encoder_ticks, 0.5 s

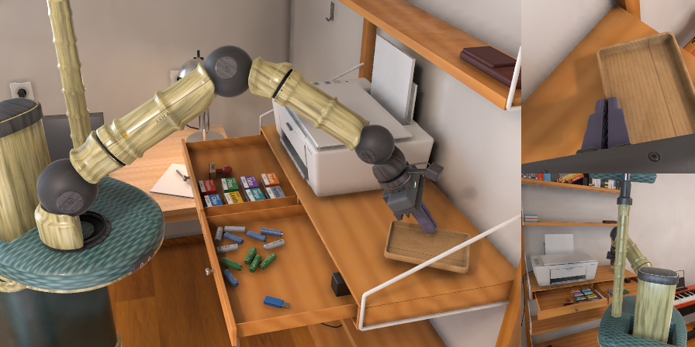R joints -52 54 -36 75 -131 -28 170, 675 389 1115, 53 26 -81, 22 -96 -16, 3. Torso joints 802. Camera 886 -617 1798, -45 74 -50, 85 52 0
1453,2660,1643,2897,560,1734,3979,3,802

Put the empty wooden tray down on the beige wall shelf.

1345,2855,1309,2767,755,1559,4002,0,801
